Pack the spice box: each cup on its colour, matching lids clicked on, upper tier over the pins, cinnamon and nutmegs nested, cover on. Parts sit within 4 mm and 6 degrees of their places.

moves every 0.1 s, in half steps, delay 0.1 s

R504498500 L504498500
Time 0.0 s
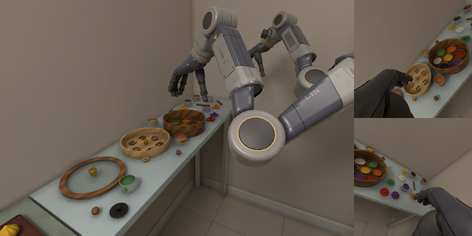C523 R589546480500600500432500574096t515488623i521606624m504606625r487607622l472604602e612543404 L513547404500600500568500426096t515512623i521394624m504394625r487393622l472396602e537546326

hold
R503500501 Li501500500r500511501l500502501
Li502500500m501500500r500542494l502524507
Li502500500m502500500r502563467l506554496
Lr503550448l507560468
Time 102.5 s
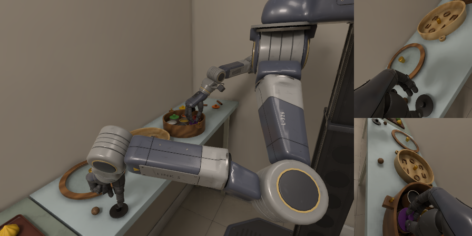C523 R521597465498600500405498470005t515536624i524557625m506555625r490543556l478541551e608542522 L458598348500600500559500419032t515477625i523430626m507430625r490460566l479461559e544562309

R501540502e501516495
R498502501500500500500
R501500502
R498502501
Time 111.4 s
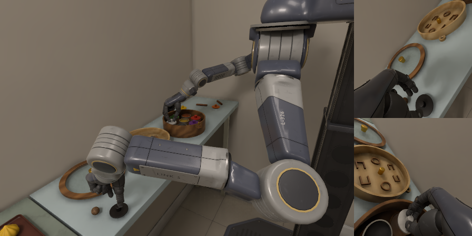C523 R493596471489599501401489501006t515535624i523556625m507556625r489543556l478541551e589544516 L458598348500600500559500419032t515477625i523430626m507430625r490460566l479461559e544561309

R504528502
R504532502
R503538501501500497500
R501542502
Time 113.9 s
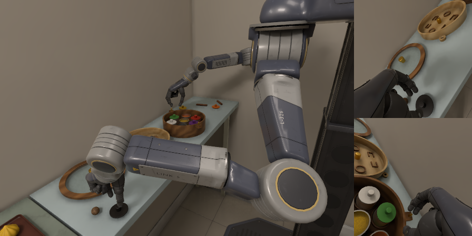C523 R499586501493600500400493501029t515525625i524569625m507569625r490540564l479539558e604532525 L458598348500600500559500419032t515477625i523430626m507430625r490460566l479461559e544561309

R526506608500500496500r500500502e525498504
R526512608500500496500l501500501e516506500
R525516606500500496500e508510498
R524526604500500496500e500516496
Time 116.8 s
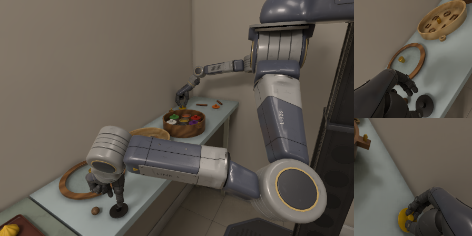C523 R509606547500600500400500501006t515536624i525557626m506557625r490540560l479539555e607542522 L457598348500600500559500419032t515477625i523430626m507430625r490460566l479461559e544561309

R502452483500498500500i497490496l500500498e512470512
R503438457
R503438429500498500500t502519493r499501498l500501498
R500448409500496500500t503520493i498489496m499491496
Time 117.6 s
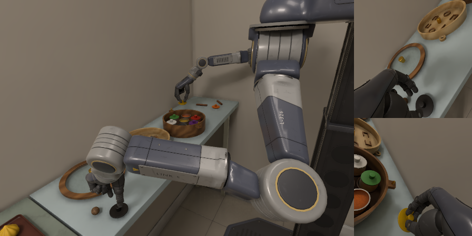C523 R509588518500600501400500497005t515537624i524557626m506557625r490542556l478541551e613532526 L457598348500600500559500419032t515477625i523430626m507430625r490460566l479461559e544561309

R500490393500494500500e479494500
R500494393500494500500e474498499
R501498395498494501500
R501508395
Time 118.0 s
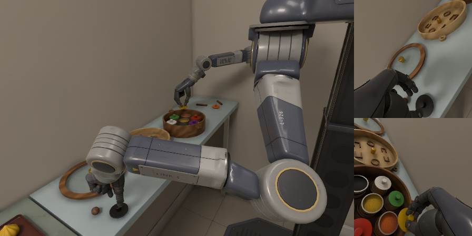C523 R509587498500600500400500493005t515537624i524557625m506557625r490543556l478541551e609530526 L457598348500600500559500419032t515477625i523430626m507430625r490460566l479461559e544561309

R501518402499496498500
R503528429
R502534460e481520490
R502524483
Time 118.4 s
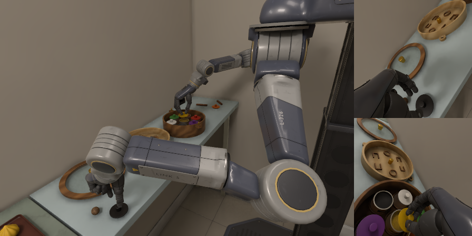C523 R508591477500600500400500490005t515537624i524557625m506557625r490543556l478541551e601535523 L457598348500600500559500419032t515477625i523430626m507430625r490460566l479461559e544561309

hold
hold
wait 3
R504500502
hold
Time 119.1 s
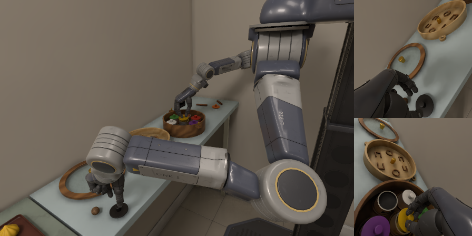C523 R508594476500600500400500490005t515537624i524557625m506557625r490543556l478541551e600536523 L457598348500600500559500419032t515477625i523430626m507430625r490460566l479461559e544561309

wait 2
R503500501
R503504501502500499500
R503508501
R502510499
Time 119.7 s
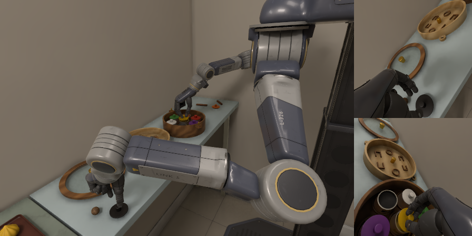C523 R509594476501600500400501490005t515537624i524557625m506557625r490543556l478541551e600536523 L457598348500600500559500419032t515477625i523430626m507430625r490460566l479461559e544561309

R503510501
R503510501
R503510501
R503512501
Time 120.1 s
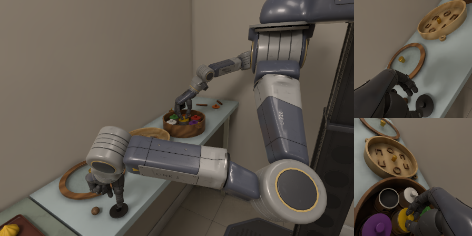C523 R508596476501600501400501490005t515536624i524557625m506556625r490543556l478541551e600538522 L457598348500600500559500419032t515477625i523430626m507430625r490460566l479461559e544561309

R503516501i497488495m500492497l500501500
R503522501
R503526501
R503530501t502521492i498489496m500491496
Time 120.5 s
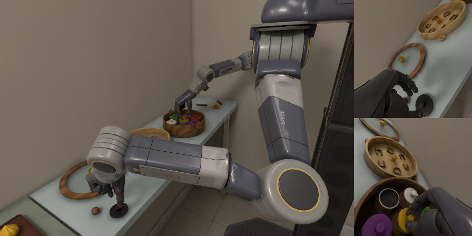C523 R508597476500600500400500490005t515536624i524557625m506556625r490543556l478542551e600538522 L458598348500600500559500419032t515477625i523430626m507430625r490460566l479461559e544561309

R504534502
R504538502
R498502501500500500500
hold
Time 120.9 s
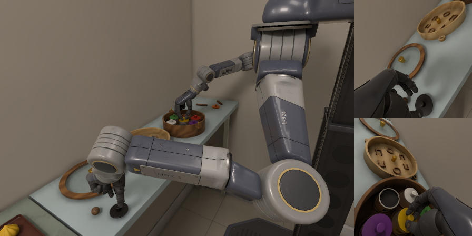C523 R508597476499600500400499490005t516536624i524557625m507556625r490543556l478542551e600539522 L458598348500600500559500419032t515477625i523430626m507430625r490460566l479461559e544561309

hold
R502502503
hold
hold
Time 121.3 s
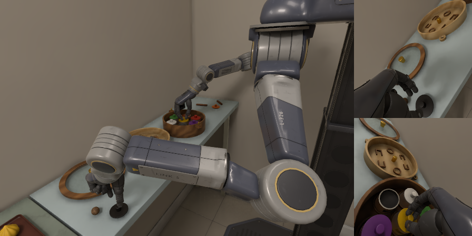C523 R508597476500600500400500490005t516536624i524556625m507556625r490543556l478542551e600539522 L457598348500600500559500419032t515477625i523430626m507430625r490460566l479461559e544561309

Rt502520493i498491497m499493497 L501514502t500497500i500503500m500502500
Rt501509497i499496498m499497498 L501528502t500494500i500506500m500505500
R499500503t500499500i500501500m500501500 L503534501t500494500i500506500m500505500
Rt500498500i500502500m501502500 L502532499t500495500i500506500m500505500
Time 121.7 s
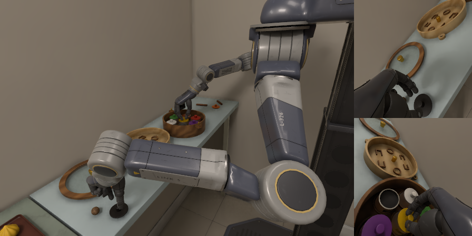C523 R508597476500600500400500490006t516536624i524557625m506556625r490543556l478542551e600539522 L457601348500600500559500419027t515474625i523433626m507432625r490460566l479461559e544563310

Rt500497500i500503500m501503500 L502522499t500495500i500506500m500505500
R503498505t500497500i500504500m500504500 L503510501t500496500i500506500m500505500
R512482512t499491500i500509500m500510500r500499502l500499501 Lt500495500i500506500m500505500
R522464522t499489500i499510500m500511500r500498506l501498505 Lt500494500i500507500m500505500
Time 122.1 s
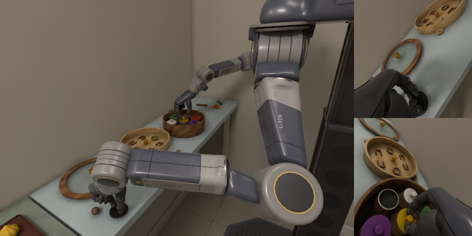C523 R508597476500600500400500490013t516532624i524560625m507559625r490543556l478542551e600539522 L457606348500600500559500419015t515469625i524440626m507438625r490460566l479461559e545565311

R539462547500504500500t499493500m500508500r500499504l500499503e552470518 Lt500493500i500507500m500505500
R555472567500508500500t500498500m499504500r500497504l501498505e577470517 Lt500498499i500506499m500506500
R564484578498512501500r500498504l501499504e592478511 Lt501492497m499503498
R566494582498514501500l501499504 Lt502483494i498507496m499506496r500500498l500500498
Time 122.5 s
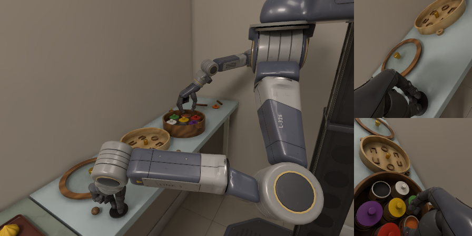C523 R516590486499600501400499493032t515523624i524570625m507570625r490541561l478540555e611533525 L457606348500600500559500419008t515467626i524446627m507443626r490460566l479461559e545564311

R566500582500514500500 Lt503475491i497509496m499508495r500500497
R565504580500514500500r500500502 Lt503475491i497509496m500509496r500500497l501500497
R565508580499514498500r500501501l500500501e580486486 Lt503477491i497510496m500510495r500500497
R566508582499516498500r500501501e573482483 L501498502r500500497l501499498
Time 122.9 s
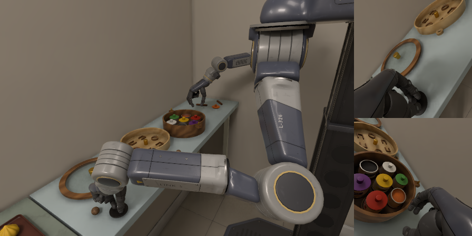C523 R528589502499600500400499503032t515523625i523570625m506570625r490539564l479539559e632532524 L458606348500600500559500419005t515465624i524447626m506443625r490460563l478461557e545565311

R566510582500516500500e570488478 L507482517r500500497l501499498
R565512580500514500500r500500501e564494474 L517464534t502481493i498509496m499509495r500500497l500500498
R566514582500514500500e557496474 L531460561t501485495i499508497m499508496l500500498
R566514582500514500500e548498475 L539464586r500499497l500500498
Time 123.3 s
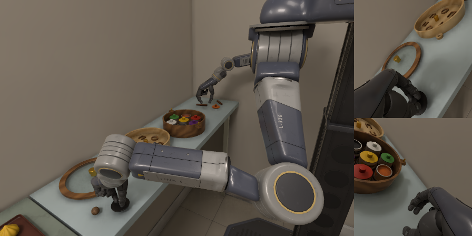C523 R544592521499600499401499515032t515523625i523570625m506570625r490540566l479539560e648529519 L459602352500600500559500419005t515464624i523446626m507442625r490460560l479460554e545564311

R563518581500514500500e541500476 L544472599l500499498
R559522574500512500500 L545478601t501483494m499509496
R547526556 L545484601t502481493i497508496m499510495r499499499l500499499e487512517
R531524537500502500500 L545486601t502479492i497509496m499511495l500499499
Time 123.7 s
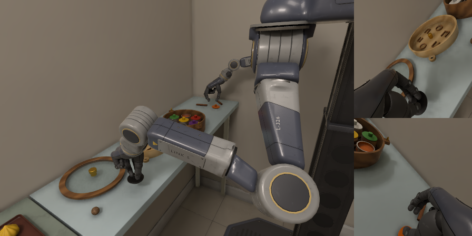C523 R557596539499600499403499525032t515523625i523570625m506570625r490540566l479539560e657530514 L468596372500600500559500419005t515464624i525447626m506442625r490459557l479459552e546567314

R515514517 L545486601t502485495i498506498m500508497r500499499
R505504504 L545488601r500498499
L544488599t501485495i498507497m500509496
L544488599
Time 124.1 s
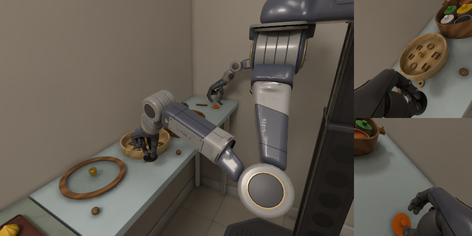C523 R561599544499600499403499526032t515523625i523570625m506570625r490540566l479539560e658532512 L477593395500600500559500419005t515464624i524447626m506442625r490458556l478458551e540570320

L545488601e447506547
L545488601e441502553
L545486601e440502563
L544488599e438498573
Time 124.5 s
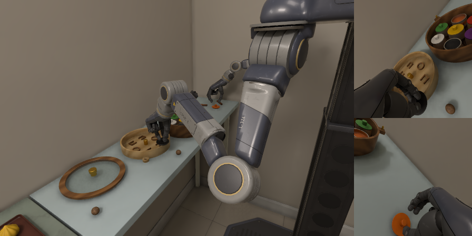C523 R561599544499600499403499526032t515523625i523570625m506570625r490540566l479539560e658532512 L487591417500600500559500419005t515464624i524447625m506442625r490457556l478458551e529572330

L544488599e440494579
L547488600e442488587
L547490600e449484592
L546492598e458480594
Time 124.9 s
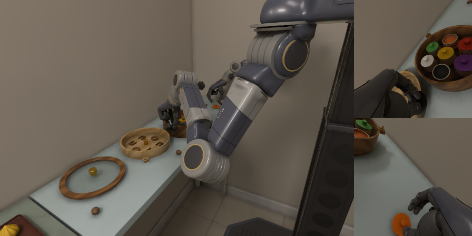C523 R561600544499600499403499526032t515523625i523570625m506570625r490540566l479539560e658532512 L496588439500600499559499420005t515464624i524447625m506442625r490457556l478458551e515571347

L540502585
L531512565t502483494i498508497m500510495
L517526534t502481493i497509497m500511495
L505534509t501483494i498508497m500510495
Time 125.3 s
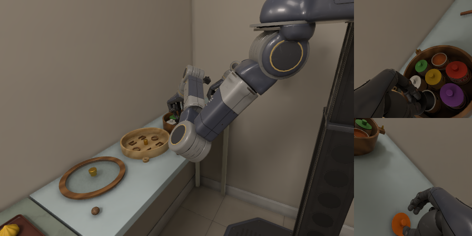C523 R561600544499600499403499526032t515523625i523570625m506570625r490540566l479539560e658532512 L504588457500600499559499420005t515464624i524447625m506442625r490457556l478458551e509568365

L501526497t501485495i498507497m500509496
hold
hold
hold
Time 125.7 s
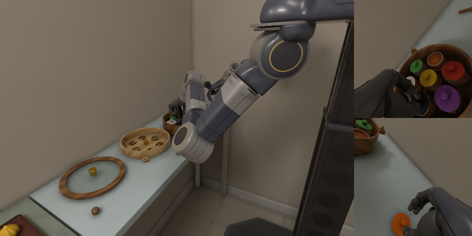C523 R561599544499600499403499526032t515523625i523570625m506570625r490540566l479539560e658532512 L505594460500600500559500419005t515465624i524447625m507442625r490457556l478458551e511570365

hold
hold
R499498494 L500500493
hold
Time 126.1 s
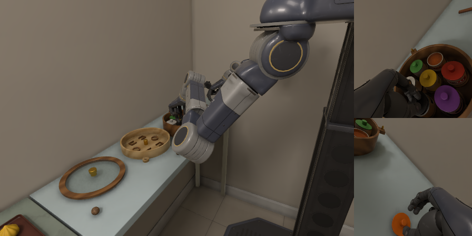C523 R561600544499600499403499526032t515523625i523570625m506570625r490540566l479539560e658532512 L505594460500600500559500419005t515465624i524447625m507442625r490457556l478458551e511570365

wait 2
R501498497
L502502499
L501504502
L501508502
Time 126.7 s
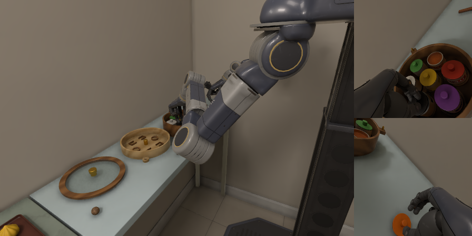C523 R561600544499600499403499526032t515523625i523570625m506570625r490540566l479539560e658532512 L505594459500600500559500419005t515465624i524447625m507442625r490457556l478458551e511570364

L502510499
L502510496
L501510497
L501512497t502483494
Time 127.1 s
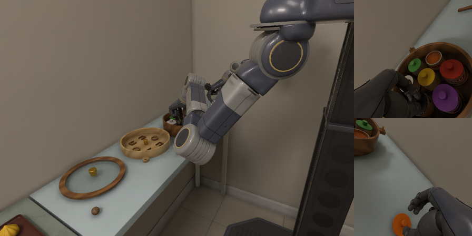C523 R561599544499600499403499526032t515523625i523570625m506570625r490540566l479539560e658532512 L505596460500600500559500419005t515465624i524447625m507442625r490457556l478458551e512571364

L501516497t503481493i498508497m499511495
L501522497t503479492m499512494e500500496
L501526497t503478492i497509497e501502495
L501530497i497509496m498510495e509508495
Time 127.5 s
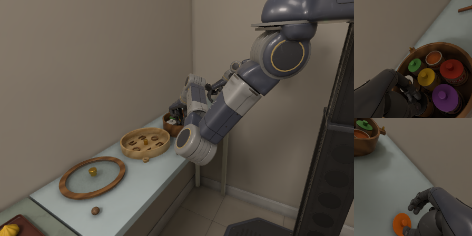C523 R561599544499600499403499526032t515523625i523570625m506570625r490540566l479539560e658532512 L505596460500600501559501419005t515465624i524448625m507442625r490457556l478458551e512570364

L501534497m498510496
L501538497
L497502499500500500500
L497502499497500499500
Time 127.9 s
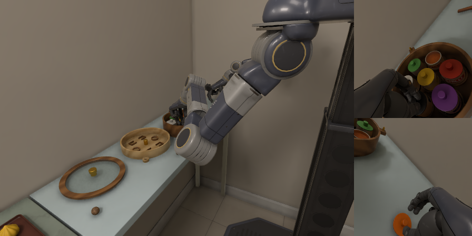C523 R562599543498600499403499526032t515523625i523570625m506570625r490540566l479539560e658532512 L506597460500600501559501419004t514464624i524448625m506442625r490457556l478458551e512570364

L498502501
hold
hold
hold
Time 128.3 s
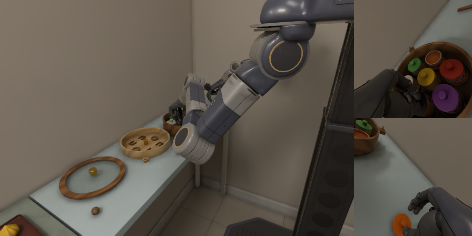C523 R561599544499600499403499526032t515523625i523570625m506570625r490540566l479539560e658532512 L505596460500600499559499419004t515464624i524449625m506442625r490457556l478458551e512570364

R503512498502500499500t500504500i500497500m500497500 L501500497t502482493i498507497m500508496
R505524497t500506500i500495500m500496500 Lt501493498i499503499m500503499
R505526497502500499500i500495500m500496500 Lt500501500i500499500m500499500
R503524498t500505500i500495500m500496500 Lt500502500i500498500m500498500
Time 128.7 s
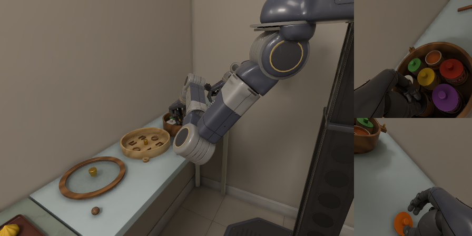C523 R562602544499600499403499526026t515526625i523567625m506568625r490540566l479539560e658533512 L505596460500600500559500419004t515464624i524448625m506442625r490457556l478458551e512570364

R502516499t500504500i500495500m500496500 Lt500503500i500497500m500497500
R501508497t500504500i500495500m500496500 L501496497t500504500i500496500m500496500
Rt500505500i500495500m500496500 L497480495t500512500i501485500m500488500r500501502l500501501
Rt500505500i500495500m500496500 L488462491t501513500i500482500m500487500r500502506l501502505
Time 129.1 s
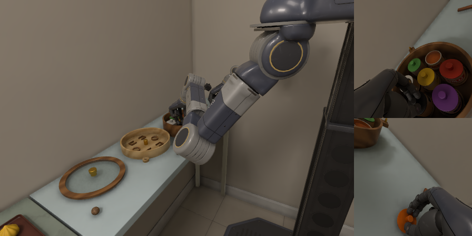C523 R562606544499600500403499526016t515531625i524562625m506564625r490540566l479539560e658535511 L505596460500600500559500419009t514466624i524445625m505439625r490457556l478458551e512570364

Rt500505500i500495500m500496500 L466464478500508500500t501509500i499487500m501492500r500502504l500502504
Rt500500499i500499499m500496500 L442474464500518500500t500503500r500503504l501502504
Ri500500499m500496500 L433486460500528500500r500502504l500501504e483478447
Rt500500499m500495500 L433496460500534500500l501500504e483476447
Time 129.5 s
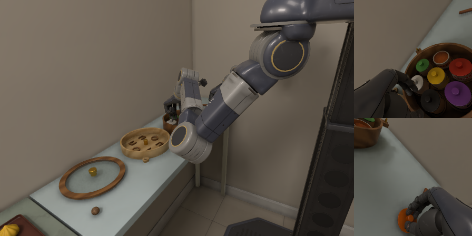C523 R562606544499600500403499526009t515534625i524558626m506558625r490540566l479539560e658535511 L498590456500600499554499416036t515479624i524428625m506427625r490460561l478461555e509568360

Rt500507498i499497499m500499499 L436502461500536500500
Rt501515496i499493498m500497498r500500497l500500498 L437504463500538500500r500499502
Rt501515496l501500497 L437504463500538500500
R500496496t501515496i499493498m500495497r500500497 L438506462502538499500
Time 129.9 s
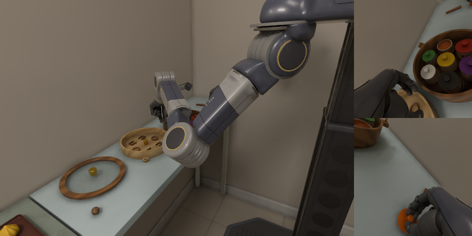C523 R562606544499600500403499526007t515535624i524557625m506557625r490540566l479539559e658535511 L484590448500600499529499404036t515479624i524428625m506427625r490461565l479461559e506563351

R490480487t501515495i498492497m500494496r500500497l501501497 L437510460503538501500
R480464477i498491497m499493497r500500497 L438514462501536502500
R460456456t502515495m499493497r500500497l500500498e481472523 L447520468500526500500
R443456438r500500497l500500498 L461524477500514500500
